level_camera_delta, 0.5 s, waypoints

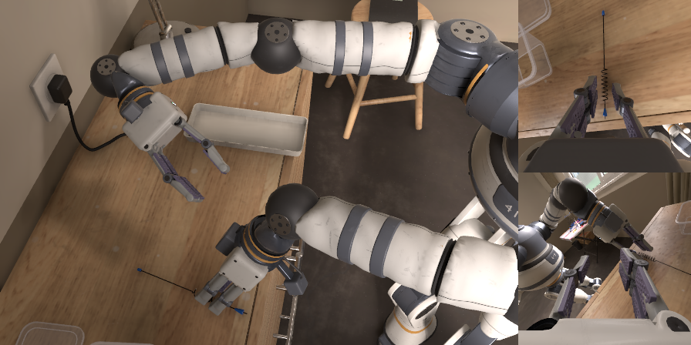R -87 615 463, 67 26 -70, -71 50 -49, 50. L -68 725 328, -46 88 -5, 39 25 88, 25. Camera 756, -1 79 61, 100 1 0

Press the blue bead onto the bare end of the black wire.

R500500500501499500500 L515435500500501501521
